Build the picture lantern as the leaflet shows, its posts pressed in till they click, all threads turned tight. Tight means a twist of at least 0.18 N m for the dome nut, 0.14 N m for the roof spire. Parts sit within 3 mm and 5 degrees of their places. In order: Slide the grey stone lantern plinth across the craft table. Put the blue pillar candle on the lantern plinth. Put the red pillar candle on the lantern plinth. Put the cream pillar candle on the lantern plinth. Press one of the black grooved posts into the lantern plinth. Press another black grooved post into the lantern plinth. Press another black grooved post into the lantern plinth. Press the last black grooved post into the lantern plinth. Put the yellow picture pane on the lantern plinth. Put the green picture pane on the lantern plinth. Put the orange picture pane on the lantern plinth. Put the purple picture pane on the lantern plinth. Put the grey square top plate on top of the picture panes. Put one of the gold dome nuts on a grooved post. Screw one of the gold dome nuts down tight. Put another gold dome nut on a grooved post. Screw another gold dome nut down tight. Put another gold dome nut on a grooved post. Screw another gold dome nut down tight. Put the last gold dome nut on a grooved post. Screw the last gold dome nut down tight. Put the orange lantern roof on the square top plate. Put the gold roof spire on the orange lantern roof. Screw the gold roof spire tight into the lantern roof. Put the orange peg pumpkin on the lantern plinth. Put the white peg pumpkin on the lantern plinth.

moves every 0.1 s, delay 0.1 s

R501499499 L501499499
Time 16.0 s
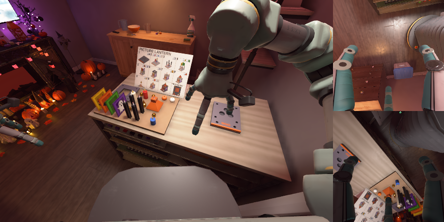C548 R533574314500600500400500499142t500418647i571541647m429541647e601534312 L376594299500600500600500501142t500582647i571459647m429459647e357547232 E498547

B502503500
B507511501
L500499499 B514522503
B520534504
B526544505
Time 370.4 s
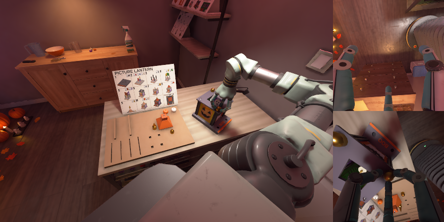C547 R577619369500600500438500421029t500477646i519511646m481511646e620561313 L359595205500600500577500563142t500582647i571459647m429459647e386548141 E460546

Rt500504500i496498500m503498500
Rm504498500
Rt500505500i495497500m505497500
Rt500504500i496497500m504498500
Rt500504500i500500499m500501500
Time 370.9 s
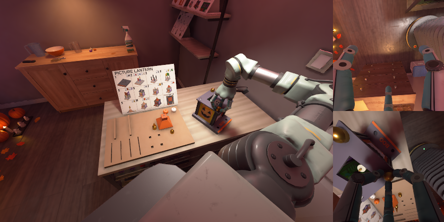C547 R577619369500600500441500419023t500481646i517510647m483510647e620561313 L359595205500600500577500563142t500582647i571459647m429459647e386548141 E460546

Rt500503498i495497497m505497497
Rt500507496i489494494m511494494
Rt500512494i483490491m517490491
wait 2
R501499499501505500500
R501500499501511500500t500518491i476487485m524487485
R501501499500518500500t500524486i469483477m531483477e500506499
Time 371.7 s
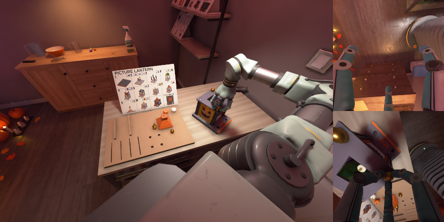C547 R577619369500600500439500420019t500483646i516509646m484509646e620561313 L359595205500600500577500563142t500582647i571459647m429459647e386548141 E460546

R501501499500523500500t500524485i468483476m531482476
R501501499500527500500
R501500499500528500500i467485476m529480477
R501500498500529500500t500523486i466486476m527479477
R501500498500528501500i465488476
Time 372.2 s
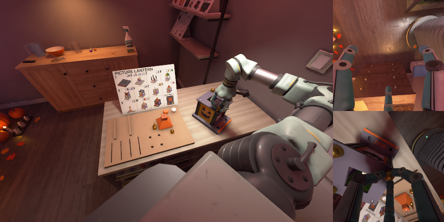C547 R577619369500600500418501443018t500484645i518505646m489512645e620563313 L359595205500600500577500563142t500582647i571459647m429459647e386548141 E460546

R501500498500529501500i464489476m525476478
R500501498500528501500i463491476m523474478
R500500498500523500500i462493476m522473478
R500501498500518500500i463495476m522471477
R500500499499513500500t501522487i463497477m521469477e499504501
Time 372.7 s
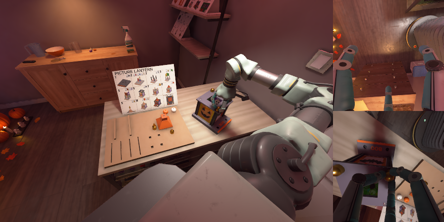C547 R577619369500600501403500474017t500485644i517501645m491515645e620564313 L359595205500600500577500563142t500582647i571459647m429459647e386548141 E460546

R500499500500499500500t501522487i462498477m520468476
Rt501522487i463499477m520466476
Rt501522487i463501478m520466476
Rt501522487m520465476
Rt501522487i463502478m520464475
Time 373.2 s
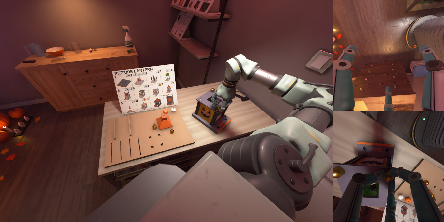C547 R577619369501600500403501475017t500485644i515502645m489515645e620564313 L359595206500600500577500563142t500582647i571459647m429459647e385548142 E460546

R500499500t501522487
Rt501523486i464502478m520464474
Rt501523486i465501479m520463474
Rt501523486i466501480
Rt500520488i478481481m528483478
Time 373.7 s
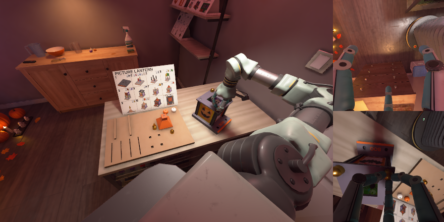C546 R577618369500600501403501474012t500486643i497513638m486506645e620564313 L359595206500600500577500563142t500582647i571459647m429459647e386548142 E460546

R503504501t500516492i499483495m525489483
Rt500507498i509490506m517506495
Rt500501501i511494506m511509498
Rt500498502i510498506m507507500
Rt500497501i514501507m503509501
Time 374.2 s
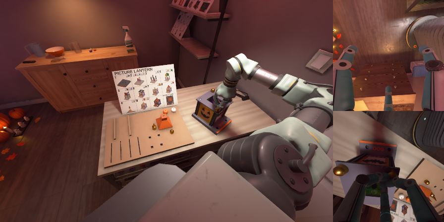C547 R578618369501600501403501475004t500493641i492505635m489493641e619564313 L359595205500600500577500563142t500582647i571459647m429459647e385548142 E460546

Rt500486504i522507509m493515504
Rt500481504i529511510m486519505
Ri531512511m487516504
Rt500492501i535516513m492511502
Rt500497501i537516514
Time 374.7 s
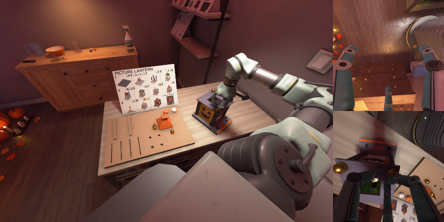C547 R578618369500600502403501475021t500474646i501504635m476510646e620564312 L360595205500600500577500563142t500582647i571459647m429459647e386548141 E460546

Ri540517513m500503500
Ri541518512
Ri542519511m501500500
Ri508504502
Rt500501500i485494498m501499500
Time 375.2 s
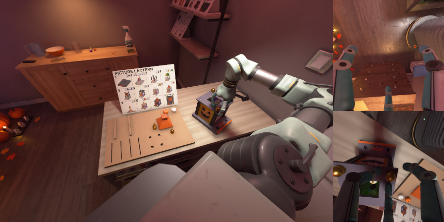C547 R578619368500600501403501475055t500472647i545523649m475514646e620564312 L359595205500600500577500563142t500582647i571459647m429459647e386548141 E460546

Ri479491498
Ri484493498
hold
R500497499
R500486500
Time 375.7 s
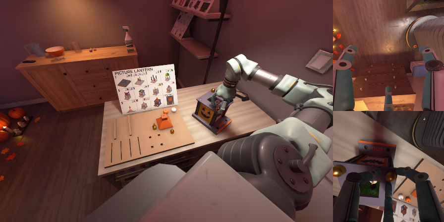C547 R578619368500600501403501475039t500473647i524514647m476514646e620565312 L359595205500600500577500563142t500582647i571459647m429459647e386548141 E460546

R497474500500499500500
R483468497500496500500
R466473493500492500500
R450489489500488500500
R440506486500487500500
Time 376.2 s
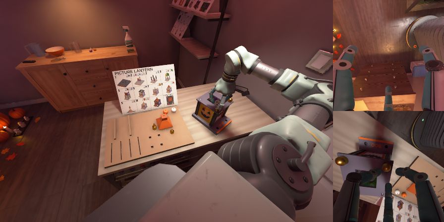C547 R572611368500600501404501471038t500473647i524513647m476514646e619562315 L359595205500600500577500563142t500582647i571459647m429459647e386548141 E460546

R436519485500486500500
R434525484499487501500
R434527484499487501500
R434527484499487501500
R434527484500486501500e454484542
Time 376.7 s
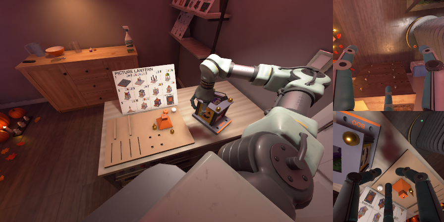C547 R547618363501600500411501454038t500473647i524513647m476514646e610557327 L359595205500600500577500563142t500582647i571459647m429459647e386548141 E460546

R434527484500486501500e449484542
R434528485500486501500
R436530485500487501500
R446539487500487501500
R458548490500487501500
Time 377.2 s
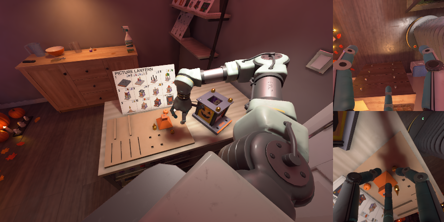C547 R521630358501600500421501439038t500473647i524513647m476514646e590551344 L360595205500600500577500563142t500582647i571459647m429459647e386548141 E460546

R475551493500489501500
R488546496500491501500
R497531498
R500517499
R501506500500499501500
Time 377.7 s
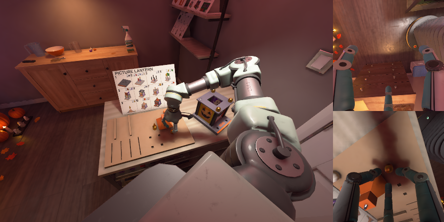C547 R513647356500600500430500429038t500473647i524513647m476514646e576557351 L360595205500600500577500563142t500582647i571459647m429459647e387548141 E460546

hold
hold
hold
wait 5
R501509499e495502502
R501519499t500504500i495497500m503498501e492506503
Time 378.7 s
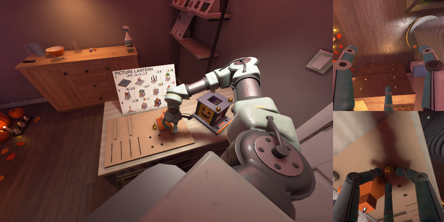C547 R513648356500600500430500429038t500473647i524513647m476514646e576558351 L360595205500600500577500563142t500582647i571459647m429459647e386548141 E460546

R502525499t500505500
R502523499t500505500i495497500m504498500
R501515499t500505500i494497500m505497500
Rt500505500i495497500m505497500
Rt500505500i499499499m505497500
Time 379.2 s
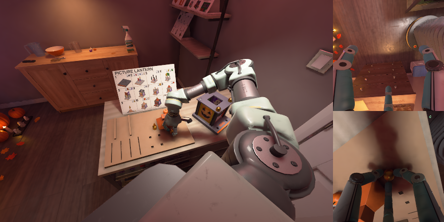C547 R513655356500600500430500429028t500479647i519511647m480511647e574560352 L360595205500600500577500563142t500582647i571459647m429459647e386548141 E460546

R501500500t500501500m505497500
Rt500503499i494497498m505498498
Rt500507497i487493495m510494495
Rt500508496
Rt500509496i487493494m511494494
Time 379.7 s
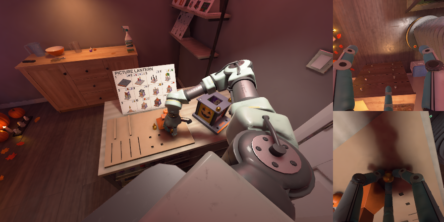C547 R513656356500600500430500429021t500481647i516509647m484509647e574561352 L360595205500600500577500563142t500582647i571459647m429459647e386548141 E460546

Rt500510496m512494494
Ri487493493m512494493
Rt500510495m513493493
hold
R501497500i486492493
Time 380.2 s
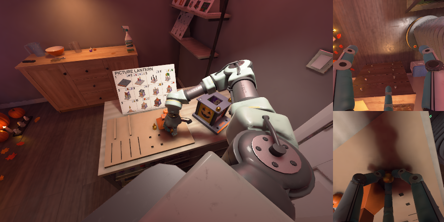C547 R513656356500600500430500429020t500482647i515508647m484509646e574561352 L360595205500600500577500563142t500582647i571459647m429459647e386548141 E460546

R501486500500498500500m514493493
R503472502500495500500t500510495i486492492
R509456507500488500500i485492492
R517447513500482500500t500511495m515492492
R527445521500478500500t500512495i483491491m516491491
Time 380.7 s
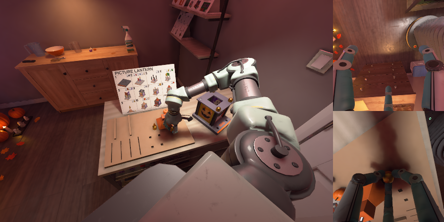C547 R514650357500600500433500426019t500483646i515508647m484509646e576558351 L360595205500600500577500563142t500582647i571459647m429459647e386548141 E460546

R535448527500476500500
R541454533500476500500e536484480
R545460536500475500500t500512494m517491491e533487480
R547464539500475500500e530493481
R548466539500475500500e527499482
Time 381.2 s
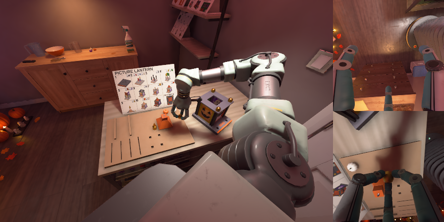C547 R526631367499600500459500409019t500483646i515508647m484509646e590551344 L360595205500600500577500563142t500582647i571459647m429459647e386548141 E460546

R549467540500475500500e522504485
R549467540500475500500e517502487
R550468540500475499500
R548471540500476499500
R542480534500479499500
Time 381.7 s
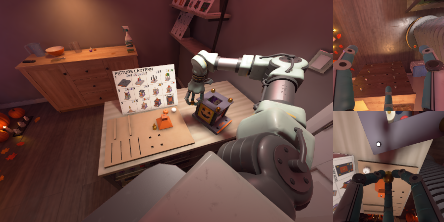C547 R545618383499600500490499400019t500483646i515508647m484509646e599551338 L360595205500600500577500563142t500582647i571459647m429459647e386548141 E460546

R533490526500483500500
R521497516501489500500
hold
hold
hold
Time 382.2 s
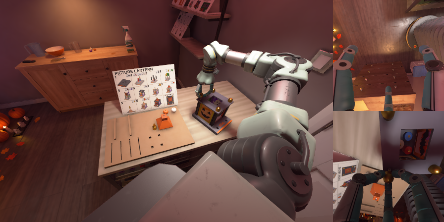C547 R557614392499600499512500401019t500483646i515508647m484509646e600551336 L360595205500600500577500563142t500582647i571459647m429459647e386548141 E460546

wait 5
R500498498
hold
hold
hold
R502506499
R503511499
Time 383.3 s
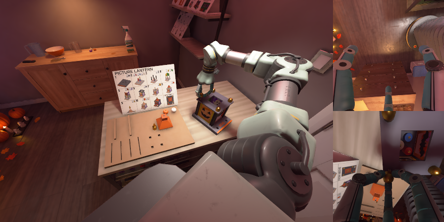C547 R557614392499600500512500401019t500483646i515508647m484509646e600551336 L360595205500600500577500563142t500582647i571459647m429459647e386548141 E460546

R503512499
hold
hold
hold
hold
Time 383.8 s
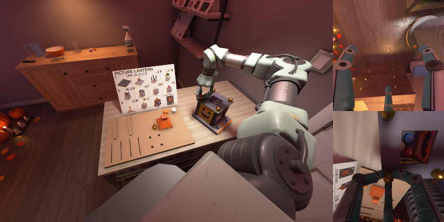C547 R558618392499600500512500401019t500483646i515508647m484509646e600552336 L360595205500600500577500563142t500582647i571459647m429459647e386548141 E460546

hold
R500499498
R500500498
R500502498
R500504499
R501505499
R501507499
R500497499
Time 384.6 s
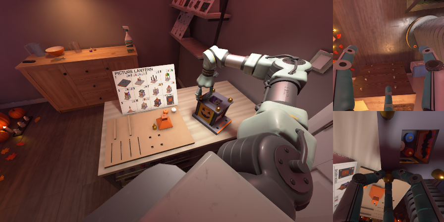C547 R558619392499600500512500401019t500483646i515508647m484509646e600552337 L360595205500600500577500563142t500582647i571459647m429459647e386548141 E460546

hold
hold
hold
hold
hold
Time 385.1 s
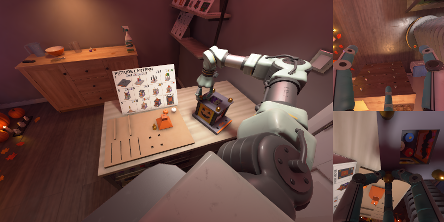C547 R558619392500600500512500401019t500483646i515508647m484509646e600552336 L360595205500600500577500563142t500582647i571459647m429459647e386548141 E460546

R500496499500522500500
R500496499500544500500
R500498499500564500500
R501499499500571500500
R501499499500573500500
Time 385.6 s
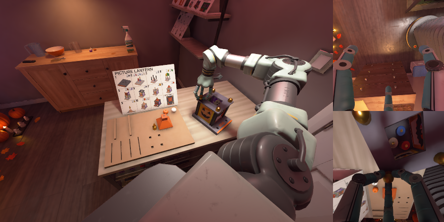C547 R558618392500600500469500405019t500483646i515508647m484509646e600552336 L360595205500600500577500563142t500582647i571459647m429459647e386548141 E460546

R501499499500574500500
R500499499500575500500i482493491
R500499499500575500500
R500499499500575500500
R501499499500574500500e498499501
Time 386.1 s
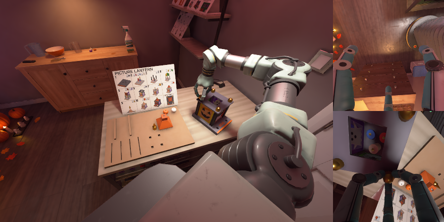C547 R558618392500600500404500473019t500483646i514508646m484509646e601553336 L360595205500600500577500563142t500582647i571459647m429459647e386548141 E460546

R501499499500574500500
R501499499500574500500
R500499499500575500500
R500499499500568500500t500508496i487494493m514494493
R500499499500530500500t500503499i495498498m505498498
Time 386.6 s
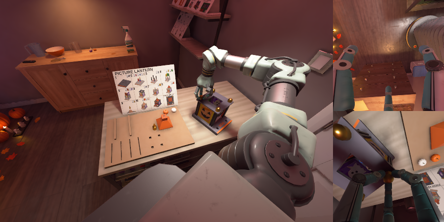C547 R558619392500600500425500566019t500483646i514508646m484509646e601554336 L360596205500600500577500563142t500582647i571459647m429459647e386548141 E460546

R501499499500486500500t500499500i501500500m499500500
R501499499500449500500t500498500i502501500m498501500
R501500499500431500500t500497500i503502500m498501500e500497500 Le500501501
R500499499500425501500t500496500i503502500m497502500
R500499499500423501500t500497500
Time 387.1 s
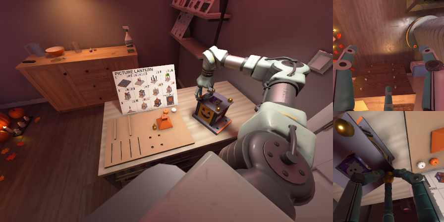C547 R558619392500600500409500542025t500480646i517510647m481510647e601554336 L360596205500600500577500563142t500582647i571459647m429459647e386548141 E460546

R500498499500423501500
R501499499501423500500i502501500
R501499499501423500500t500499501
R501499499501423500500
R501499499500423500500m501500500
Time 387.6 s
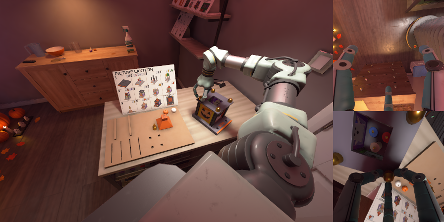C547 R558619392499600500417500445031t500477646i520511647m479512647e601554336 L360596205500600500577500563142t500582647i571459647m429459647e386548141 E460546

R500498499500423500500t500499500e497496502 Le500501501
R500498499500423500500
R500498499500423500500
R500498499500423500500
R501499499500423500500
